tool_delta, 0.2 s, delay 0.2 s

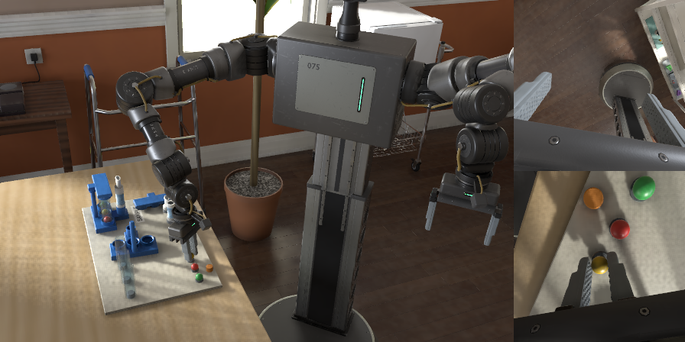R -153 1055 1276, 11 99 -6, -47 0 -88, 20. L 454 713 961, 0 100 0, -92 0 39, 110. Base. Camera 1091, 2 52 86, 100 -4 0

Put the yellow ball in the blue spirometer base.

R465496464498500518499 L500500500 B500500500
